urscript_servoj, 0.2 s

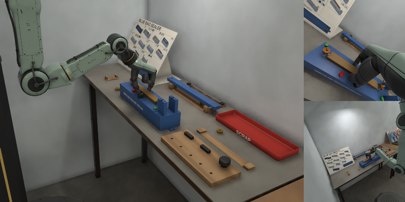R joints 7 -9 122 0 -75 -1, 508 -34 83, 2 -1 -100, 99 -11 2, 19, tips 20 30 148, 20 83 150, 8 54 76, -13 52 68. Torso joints 686. Base. Camera -225 -1154 671, 51 74 -43, 83 -56 2
servoj([0.1242, -0.1594, 2.1298, 0.0013, -1.3033, -0.0193])
rq_move(213)
set_thumb([0.020, 0.030, 0.148])
set_index([0.020, 0.083, 0.150])
set_middle([0.008, 0.054, 0.076])
set_ring([-0.013, 0.052, 0.068])
set_torso([0.686])
set_base([0.000, 0.000, 0.0000])

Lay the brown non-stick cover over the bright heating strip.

servoj([0.1243, -0.1598, 2.1294, 0.0014, -1.3020, -0.0195])
rq_move(205)
set_thumb([0.020, 0.026, 0.148])
set_middle([0.008, 0.053, 0.076])
set_ring([-0.013, 0.051, 0.067])
set_base([0.000, 0.000, -0.0001])
